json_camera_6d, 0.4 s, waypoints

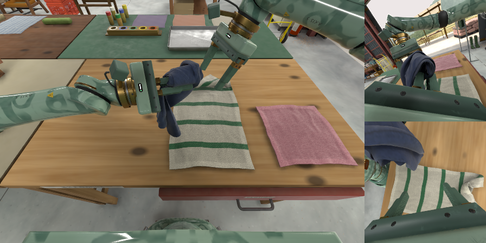R 86 -137 420, -42 64 65, -35 -77 53, 88. L 10 -91 341, 97 -18 18, 18 98 4, 8. Base. Head 0 54. Camera 1271, 0 -58 -81
{"right": {"position": [0.086, -0.137, 0.420], "rotation": [-0.838, 0.006, -0.546, -0.353, -0.769, 0.533], "gripper": 0.088}, "left": {"position": [0.010, -0.091, 0.341], "rotation": [0.182, 0.004, -0.983, 0.179, 0.983, 0.037], "gripper": 0.008}, "base": [0.000, 0.000, 0.000], "head": [0.001, 0.951]}

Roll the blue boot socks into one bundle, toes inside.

{"right": {"position": [0.086, -0.136, 0.420], "rotation": [-0.838, 0.005, -0.546, -0.353, -0.769, 0.533], "gripper": 0.088}, "left": {"position": [-0.023, -0.074, 0.373], "rotation": [0.306, 0.074, -0.949, 0.074, 0.992, 0.101], "gripper": 0.006}, "base": [0.000, 0.000, 0.000], "head": [0.017, 0.951]}
